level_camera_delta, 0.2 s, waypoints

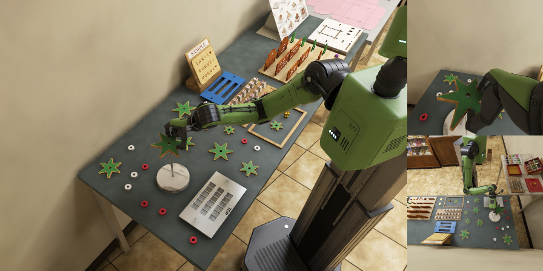R -107 929 764, -27 94 -22, -63 0 78, 31, tips 17 15 111, 16 78 110, 6 45 63, -11 43 56. Base. Camera 1159, 1 76 65, 100 -1 0

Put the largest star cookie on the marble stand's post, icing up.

R500519500500500500485t502519496i502482494m500500500r500500500 B500500500
